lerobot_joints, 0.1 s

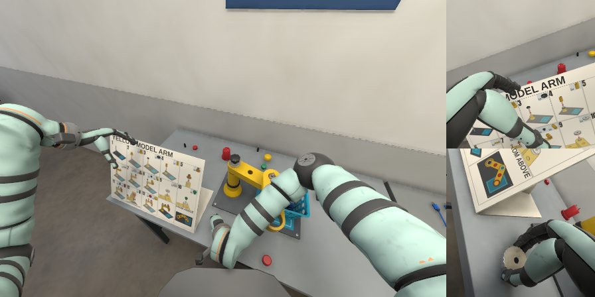R joints 81 14 -113 114 52 -96 153, 300 35 14, 0 0 -100, 96 26 0, 36, tips 13 14 104, 20 62 105, 5 64 105. L joints 23 49 20 122 114 -121 75, 418 310 309, -3 -42 -91, -100 9 0, 81, tips 13 10 103, 18 -89 104, 3 -90 105. Torso joints 298. Base. Head 2 40. Camera 113 5 631, 72 2 -70, 3 -100 0
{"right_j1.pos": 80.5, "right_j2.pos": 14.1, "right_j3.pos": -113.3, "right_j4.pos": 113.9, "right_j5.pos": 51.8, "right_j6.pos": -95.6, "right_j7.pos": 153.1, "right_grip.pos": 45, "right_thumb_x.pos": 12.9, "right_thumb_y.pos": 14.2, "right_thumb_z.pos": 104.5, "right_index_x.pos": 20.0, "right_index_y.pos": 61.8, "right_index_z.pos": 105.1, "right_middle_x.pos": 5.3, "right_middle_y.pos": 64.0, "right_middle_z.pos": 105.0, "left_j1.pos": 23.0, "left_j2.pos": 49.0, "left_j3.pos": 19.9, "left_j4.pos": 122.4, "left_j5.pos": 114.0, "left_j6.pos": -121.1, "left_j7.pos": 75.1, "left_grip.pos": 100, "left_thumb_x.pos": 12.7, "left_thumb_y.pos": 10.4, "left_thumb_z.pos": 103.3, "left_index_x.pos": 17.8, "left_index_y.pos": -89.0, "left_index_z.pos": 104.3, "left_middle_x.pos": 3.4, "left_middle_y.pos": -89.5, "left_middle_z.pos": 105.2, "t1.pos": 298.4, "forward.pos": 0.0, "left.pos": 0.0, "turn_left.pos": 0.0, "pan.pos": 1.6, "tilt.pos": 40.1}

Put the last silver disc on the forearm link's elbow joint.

{"right_j1.pos": 80.8, "right_j2.pos": 14.3, "right_j3.pos": -113.0, "right_j4.pos": 114.1, "right_j5.pos": 52.1, "right_j6.pos": -95.5, "right_j7.pos": 152.9, "right_grip.pos": 26, "right_thumb_x.pos": 14.9, "right_thumb_y.pos": 36.2, "right_thumb_z.pos": 99.5, "right_index_x.pos": 19.0, "right_index_y.pos": 50.7, "right_index_z.pos": 103.1, "right_middle_x.pos": 5.3, "right_middle_y.pos": 54.0, "right_middle_z.pos": 102.0, "left_j1.pos": 23.2, "left_j2.pos": 49.1, "left_j3.pos": 19.8, "left_j4.pos": 122.3, "left_j5.pos": 114.0, "left_j6.pos": -121.1, "left_j7.pos": 75.2, "left_grip.pos": 100, "left_thumb_x.pos": 12.7, "left_thumb_y.pos": 10.3, "left_thumb_z.pos": 103.3, "left_index_x.pos": 17.8, "left_index_y.pos": -89.0, "left_index_z.pos": 104.3, "left_middle_x.pos": 3.4, "left_middle_y.pos": -89.5, "left_middle_z.pos": 105.2, "t1.pos": 298.1, "forward.pos": 0.0, "left.pos": -0.1, "turn_left.pos": 0.0, "pan.pos": 1.6, "tilt.pos": 40.1}
